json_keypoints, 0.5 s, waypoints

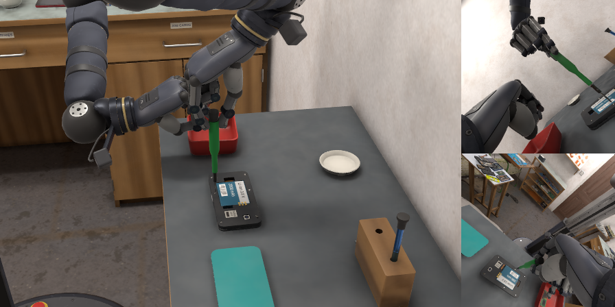R 429 -91 1027, 0 2 -100, -95 -31 -1, 2, tips 16 36 124, 16 61 124, 7 45 63, -10 43 56, -22 42 51. L 419 21 961, 83 26 -49, -51 2 -86, 0, tips 21 -44 81, 17 -48 124, 6 -44 74, -10 -40 66, -23 -38 60. Base. Camera 509 -868 1489, -6 83 -56, 100 7 -1
{"right": {"points": [429.0, -93.2, 1146.7, 439.1, -87.4, 1026.8, 418.6, -94.0, 1026.7], "thumb": [16.0, 36.2, 124.4], "index": [15.6, 60.7, 124.5], "middle": [6.7, 44.7, 63.1], "ring": [-9.8, 43.0, 56.1], "little": [-21.8, 41.5, 50.9]}, "left": {"points": [318.7, -9.3, 1020.2, 413.4, 21.6, 952.6, 423.7, 21.2, 969.8], "thumb": [21.1, -44.0, 80.6], "index": [17.2, -47.9, 124.4], "middle": [6.1, -43.7, 74.1], "ring": [-10.2, -40.4, 66.4], "little": [-22.6, -38.3, 60.1]}, "base": [0.0, 0.0, 0.000]}

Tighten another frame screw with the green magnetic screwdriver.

{"right": {"points": [428.4, -93.3, 1142.7, 437.9, -87.7, 1022.8, 418.8, -93.8, 1022.7], "thumb": [17.5, 54.6, 117.4], "index": [19.1, 42.1, 116.9], "middle": [6.7, 44.8, 63.1], "ring": [-10.0, 42.4, 55.7], "little": [-21.2, 40.8, 51.5]}, "left": {"thumb": [21.1, -43.9, 80.6], "index": [16.8, -47.8, 125.0], "middle": [5.9, -43.9, 74.8], "ring": [-9.9, -40.3, 66.1], "little": [-22.6, -38.4, 60.0]}, "base": [0.2, -0.1, 0.000]}
